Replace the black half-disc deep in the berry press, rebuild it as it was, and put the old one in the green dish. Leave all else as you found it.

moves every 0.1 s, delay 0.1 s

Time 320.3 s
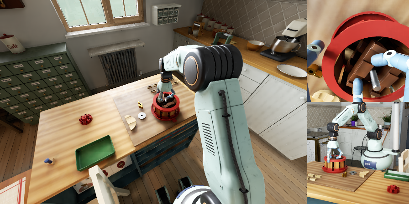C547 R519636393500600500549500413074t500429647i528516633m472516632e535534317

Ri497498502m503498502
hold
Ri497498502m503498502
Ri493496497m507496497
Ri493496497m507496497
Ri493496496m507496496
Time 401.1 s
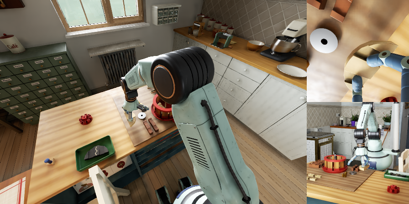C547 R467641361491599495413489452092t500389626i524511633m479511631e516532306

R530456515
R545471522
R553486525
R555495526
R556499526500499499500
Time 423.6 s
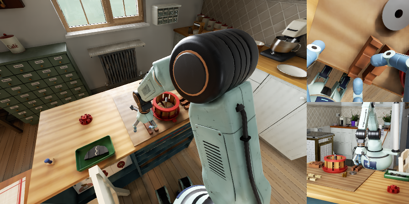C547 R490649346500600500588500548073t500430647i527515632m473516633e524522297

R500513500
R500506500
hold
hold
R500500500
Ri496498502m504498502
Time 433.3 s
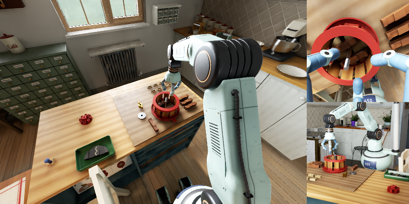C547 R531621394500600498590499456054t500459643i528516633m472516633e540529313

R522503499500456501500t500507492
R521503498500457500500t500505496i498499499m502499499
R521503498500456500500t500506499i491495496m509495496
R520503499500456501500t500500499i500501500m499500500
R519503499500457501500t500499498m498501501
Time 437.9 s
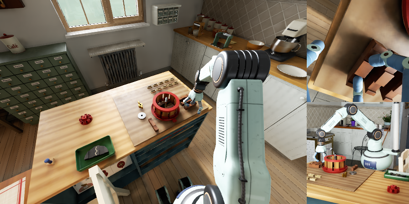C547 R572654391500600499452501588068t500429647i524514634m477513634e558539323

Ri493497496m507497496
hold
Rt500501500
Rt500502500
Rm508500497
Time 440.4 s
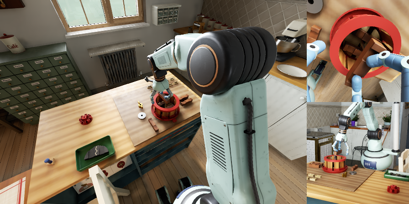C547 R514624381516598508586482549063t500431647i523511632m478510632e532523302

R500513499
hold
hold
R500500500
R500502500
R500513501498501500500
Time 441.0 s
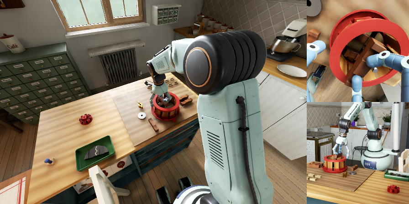C547 R514627381515598509585483549063t500431647i523511632m478510632e532524304

R500524502497501499500
R500527502
R500524500
R500516499
R500508500
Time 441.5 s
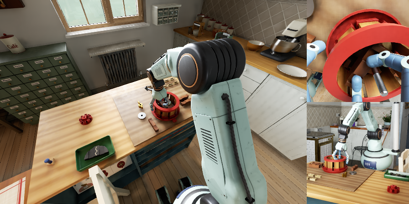C547 R514639381516599506586483549063t500431647i523511632m478510632e530529309

R500504500
R499502499
R498501498
R497501498500501501500
R498501499499501502500
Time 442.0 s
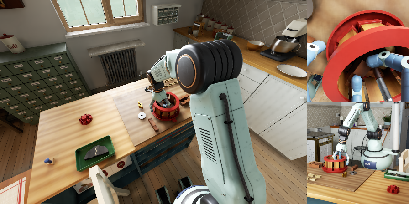C547 R514641381516599506586483548063t500431647i523511632m478510632e529529310

R501501501498500504500
R503501502496500507500
R503500502495500508500
R503500502496500508500
R502500501497500506500
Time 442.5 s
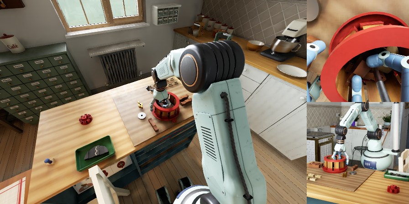C547 R514641381505600500587496549063t500431647i523511632m478510632e531530312

R501500500498500504500
hold
hold
hold
Ri502501499m498501499
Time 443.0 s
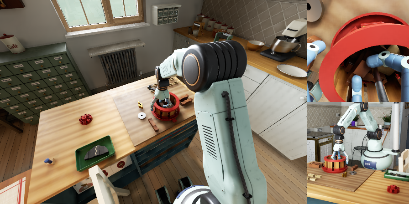C547 R514642381500600497587501549063t500431647i523511632m478510632e533531313

Ri504503502m496503502
Ri503505502m497505502
Ri503504502m497504502
Ri503503502m496504502
Ri501501501m498501501
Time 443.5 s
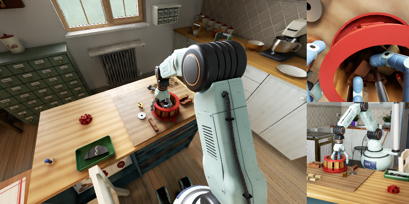C547 R514642381500600497587501549070t500431647i526515634m474515634e533531313

Ri499499501m500500501
Ri498499501m501499501
Rt500498500
R500500500i498499501m500500501
Rt500498500i498499501
Rt500498500i499499501m501500501
R500500500
R500496500i502501501
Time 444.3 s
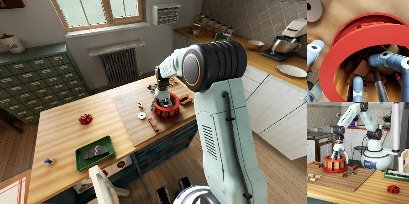C547 R514641381500600497587501549071t500428647i524514635m474515636e533530313

R500490500i504502502m501500501
R500478500m499500501
R500468500i502501501m498501501
R500465500i501501501m498501501
R500470500t500499500m498501501
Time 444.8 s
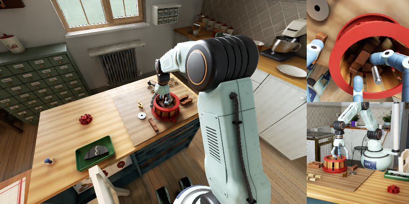C547 R514630381500600498587501549074t500428647i528516637m473515637e534527309

R500483501
R500495500i500500501m499501501
hold
R500500500i500500501m499500501
R502500501500499500500t500514500i500500494m500500494
R511502504500494500500t500522500i500500495m500500495
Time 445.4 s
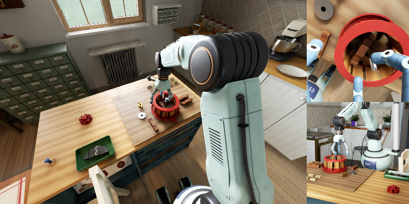C547 R514624381500600497587501549076t500427647i528516639m472517639e535525306

R522504508500486500500t500521500i500500495m501500495
R534505513500474500500t500516500m500500498
R542506515501465501500t500512498
R544507516501459501500t500512494
R542506515501456501500t500511492
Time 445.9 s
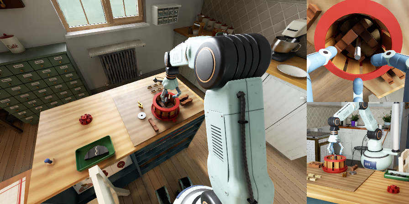C547 R528626386500600498564502577058t500453647i528516633m473516633e540526309

R540506514501456500500t500509491
R541506515501456500500t500507492
R544507516501456500500t500506495i498499499m502499499
R546509517501458500500t500507498i490494495m510494495
R542517515501466500500t500500499i501500500m499500500
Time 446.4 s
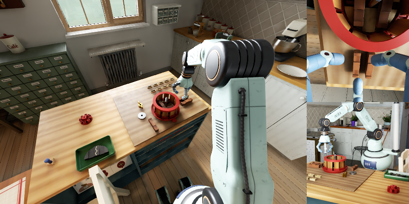C547 R552629395500600499486501599048t500467635i528516633m473516633e549531316

R535525512500477500500t500499499i502501501m498501501
R521526508500488499500
R508521503t500499499
R501511500i501501500
hold
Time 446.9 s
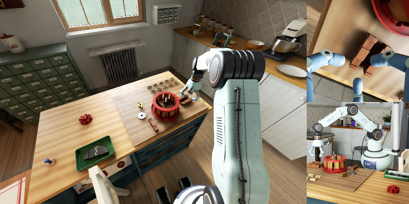C547 R567641400500600499451501587047t500468633i527515633m473516633e556540323

hold
hold
Rt500477509
hold
Rt500478508
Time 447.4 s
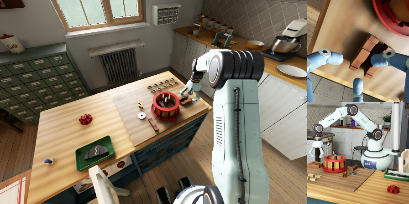C547 R567642400500600499451501587058t500452640i528516633m473516633e555540323

Rt500488504
Rt500493502
Rt500495502
Rt500494502
Rt500492502
Rt500493502
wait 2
R500509501
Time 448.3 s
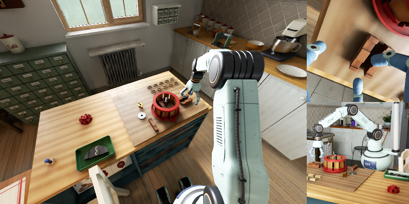C547 R567642400500600499451501587072t500432647i528516633m473516633e555540323

R500519501
R500523501t500499500
R500523500
R500519500t500498500
R500512500
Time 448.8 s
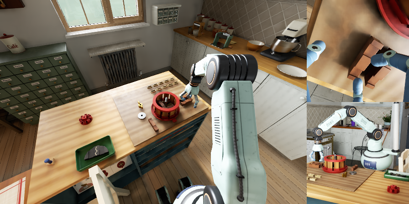C547 R567652400500600499451501587073t500430647i528516633m473516633e556545327

R500506500
hold
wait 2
Ri497498502m504498502
hold
Ri493496497m507496497
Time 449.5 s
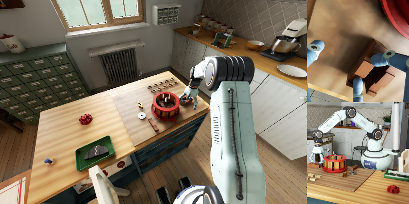C547 R567654400500600499451501587073t500429647i527516633m473515633e556545327

Ri493496497m507496497
Ri493496496m507496496
Ri493497496m507497496
hold
Rt500501500
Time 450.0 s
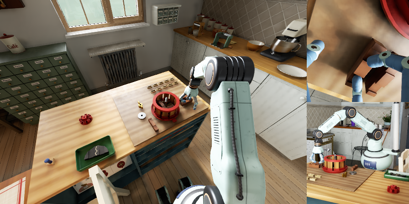C547 R567654400500600499451501587065t500429647i523511632m478511632e556545327

Rt500502500
hold
hold
R500492500i495500498m504500498
R500481500
R500467500
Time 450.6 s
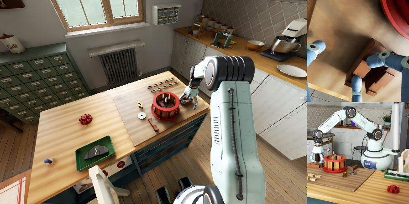C547 R567652400500600499451501587063t500431647i523511632m478510632e556543326

R498457499i496499498m505500498
R492449498
R483447496500497501500
R474463493499481502500
R468480492499463504500
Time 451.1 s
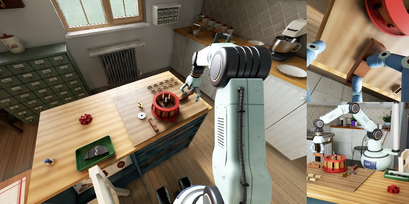C547 R562627399499600500446500584064t500431647i523511632m478511632e552533317

R468494492499455505500
R472500492499455506500
R473503493500454506500
R474505494501454507500
R472505493502454507500
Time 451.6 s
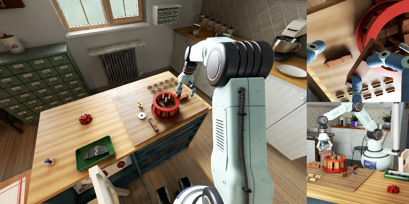C547 R547625395492600496403494525064t500431647i523511632m478511632e549531316

R472505492503456507500
R474504493503465506500
R478503494502475505500
R488501496501487503500
R496500499
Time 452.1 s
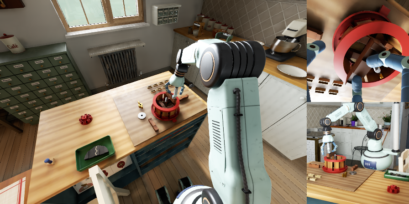C547 R532627391486599492412483455064t500431647i523511632m478511632e545531316

hold
hold
hold
hold
R500513499500501498500
R500526499500501497500
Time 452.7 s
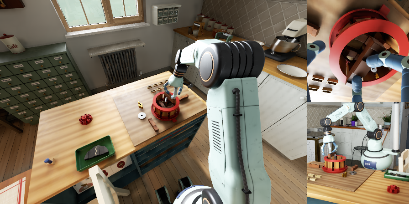C547 R531627391485598492414483452064t500431647i523511632m478511632e544531316

R500529500500501498500
R501525500
R500516500
R500508500
R501504500
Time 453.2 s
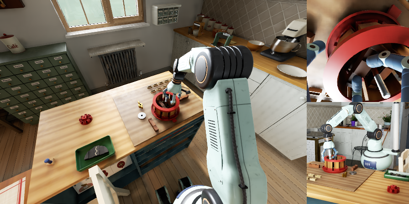C547 R531640391487599492413485453064t500431647i523511632m478511632e543536320

hold
R502501501
R503500501501500499500
R501501500501500497500
R499501500502500496500
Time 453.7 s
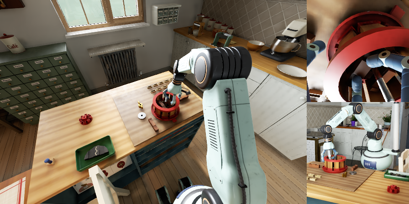C547 R532641391488599492413486453064t500431647i523511632m478511632e544536320

R497501499504500494500
R497500498505500492500
R498500498504500492500
R498500499503500494500
R499500499502500496500
